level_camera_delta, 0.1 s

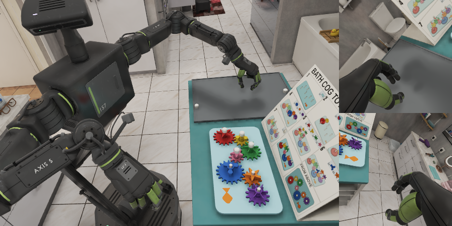R -133 556 335, -1 100 0, 82 1 -58, 45, tips 15 17 124, 24 76 125, 7 77 125, -10 40 66, -22 39 59. L 277 666 927, -1 100 0, -93 0 36, 28, tips 15 -25 124, 23 -68 125, 6 -68 125, -10 -40 66, -22 -39 60. Base. Camera 738, -8 64 76, 99 12 0

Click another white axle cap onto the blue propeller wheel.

R500500500500500500501t500499499i500500500m500501500r500500500l500500500 L517507551501495500501t500500500i500500500m500500500r500500500l500500499 B500500500
